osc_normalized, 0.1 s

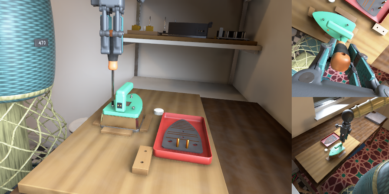R 543 -110 238, 0 1 -100, 35 -94 0, 31. Camera 798 -593 280, -29 90 -31, 94 32 5

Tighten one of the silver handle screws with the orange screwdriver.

[0.003, 0.002, 0.000, 0.001, 0.004, -0.332, 0.54]
